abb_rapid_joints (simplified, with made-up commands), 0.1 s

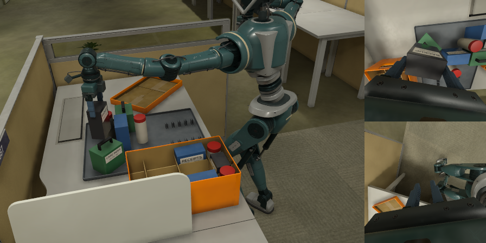R joints 129 76 -105 140 -67 98 -26, 275 -267 319, 1 0 -100, -100 0 -1, 26. L joints 104 79 -78 32 -111 104 -15, 298 769 312, 1 2 -100, 58 -81 -1, 86. Torso joints 398. Base. Camera -730 1372 949, 58 -62 -53, -74 -67 -4
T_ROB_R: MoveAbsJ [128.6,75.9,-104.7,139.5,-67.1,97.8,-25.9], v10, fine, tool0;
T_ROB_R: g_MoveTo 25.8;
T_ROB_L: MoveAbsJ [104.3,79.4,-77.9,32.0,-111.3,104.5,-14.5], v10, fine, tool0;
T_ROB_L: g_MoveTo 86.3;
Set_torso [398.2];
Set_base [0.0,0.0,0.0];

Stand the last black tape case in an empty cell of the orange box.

T_ROB_R: MoveAbsJ [128.6,76.1,-104.7,139.6,-67.1,97.8,-26.0], v300, fine, tool0;
T_ROB_L: MoveAbsJ [104.5,79.5,-77.9,32.3,-111.4,104.6,-14.4], v500, fine, tool0;
T_ROB_L: g_MoveTo 81.6;
Set_base [0.0,0.0,6.4];
